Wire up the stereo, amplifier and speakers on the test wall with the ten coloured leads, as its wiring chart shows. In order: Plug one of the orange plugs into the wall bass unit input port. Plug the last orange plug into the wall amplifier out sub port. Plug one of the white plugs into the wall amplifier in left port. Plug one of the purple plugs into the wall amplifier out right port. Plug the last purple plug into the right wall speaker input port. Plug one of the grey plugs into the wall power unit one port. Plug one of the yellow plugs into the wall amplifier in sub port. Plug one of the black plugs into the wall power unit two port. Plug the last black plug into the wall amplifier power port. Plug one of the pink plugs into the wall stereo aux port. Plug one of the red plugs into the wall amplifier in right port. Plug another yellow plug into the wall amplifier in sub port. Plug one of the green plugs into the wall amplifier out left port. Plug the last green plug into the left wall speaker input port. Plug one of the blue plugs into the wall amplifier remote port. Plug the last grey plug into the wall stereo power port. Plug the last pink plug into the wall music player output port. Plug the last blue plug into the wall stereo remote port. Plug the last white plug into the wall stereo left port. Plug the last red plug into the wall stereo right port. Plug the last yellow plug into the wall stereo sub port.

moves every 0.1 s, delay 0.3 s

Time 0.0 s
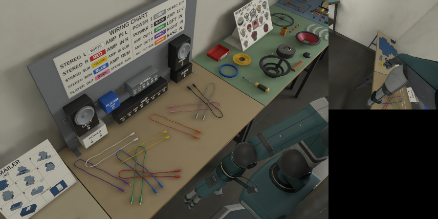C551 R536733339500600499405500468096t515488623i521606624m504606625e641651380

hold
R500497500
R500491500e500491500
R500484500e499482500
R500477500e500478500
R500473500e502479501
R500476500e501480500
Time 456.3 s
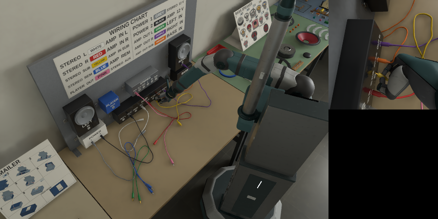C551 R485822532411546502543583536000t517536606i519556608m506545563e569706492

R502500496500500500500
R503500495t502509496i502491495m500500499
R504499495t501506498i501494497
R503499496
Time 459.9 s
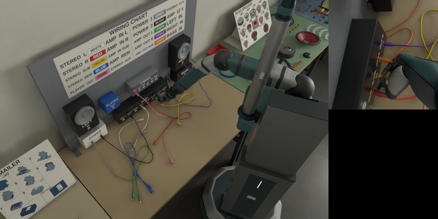C551 R484822533410543501539582541000t516536606i518557609m506545563e569707492

R490497504
R489496504
R491495504
R492496503
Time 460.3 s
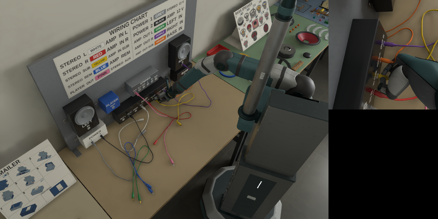C551 R484822533410543501539582541000t515536606i518557609m506545563e569708492

hold
R493496504
hold
hold
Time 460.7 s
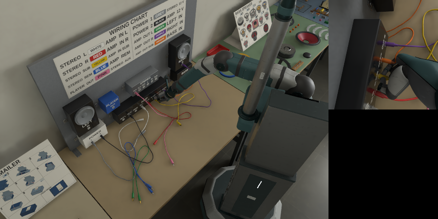C551 R483822534410543501539582541000t515536606i518557609m506545563e569709492

R496497501t505518489i505480486
R500498499t505516491i504482488
R501499498t504515491i504483488
Rt504515492i504484489
Rt503514492i503485490
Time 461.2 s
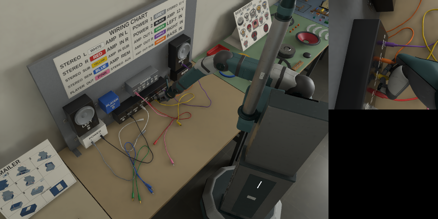C551 R483822534409542501539582541000t515536606i518557610m506545563e569709492

R500498500
Rt502509495i502490493m500499502
R499498500t502500499i500500496m500500506
Rt501494500i499507498m500499510
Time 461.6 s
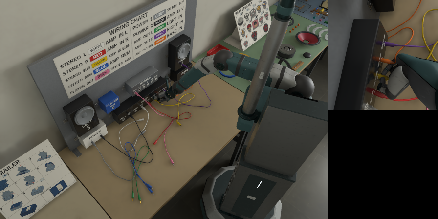C551 R483822533409542501539582542000t516536607i519557610m506545563e569708492

Rt501492501i499508498
Rt500492502i499508500
Rt500497500i499506500m500500502
hold
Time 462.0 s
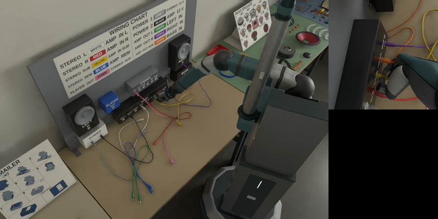C551 R483822533409542501539582542004t517533606i518561607m506544571e569708492

R500500500m500500501
R505498498
R511496496i500499500
R517494495i500498500
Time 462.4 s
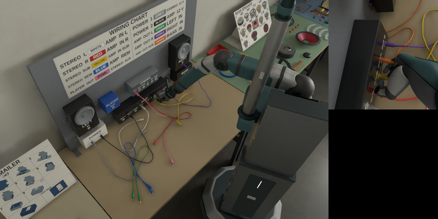C551 R483822534409542501539582542012t517529607i517568607m506543574e569708492

R521492495500501500500
R520492496i500498500
R516493497
R510496498
